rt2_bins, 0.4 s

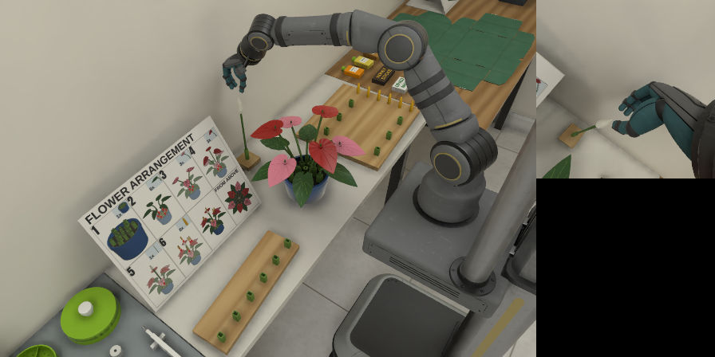R 652 46 293, 0 0 -100, 100 -8 0, 19, tips 12 24 104, 18 55 105, 4 56 105. Base. Camera -40 738 980, 45 -51 -74, -79 -60 -7

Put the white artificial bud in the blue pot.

0 128 129 96 129 127 128 171 128 128 128 128 128 128 128 128 128 128 128 128
